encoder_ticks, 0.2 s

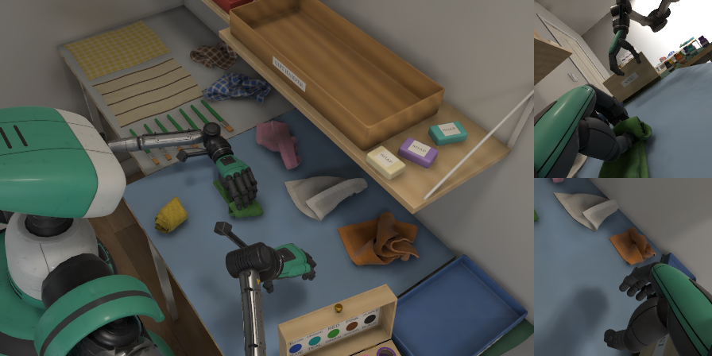R joints 70 78 -52 141 61 -77 55, 441 -208 129, 1 0 -100, 99 11 1, 60, tips 15 9 124, 21 84 125, 4 84 125, -13 85 121, -27 87 109. L joints 53 40 -47 75 137 -76 -92, 511 82 32, -10 -71 -70, 9 69 -72, 8, tips 15 -38 123, 21 -60 125, 4 -61 125, -13 -57 122, -28 -59 109. Torso joints 171. Base. Camera 79 -652 1092, 38 54 -75, 82 -57 1
2847,2936,1460,3649,2737,1172,2676,60,15,9,124,21,84,125,4,84,125,-13,85,121,-27,87,109,2654,2498,1515,2897,3611,1189,1001,8,15,-38,123,21,-60,125,4,-61,125,-13,-57,122,-28,-59,109,171,0,0,2048

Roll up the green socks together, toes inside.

2847,2936,1460,3649,2737,1173,2676,60,15,9,124,21,84,125,4,85,125,-13,85,121,-27,87,109,2688,2522,1488,2941,3549,1216,1062,13,15,-32,124,21,-63,125,4,-63,125,-13,-63,122,-27,-65,109,171,0,0,2048
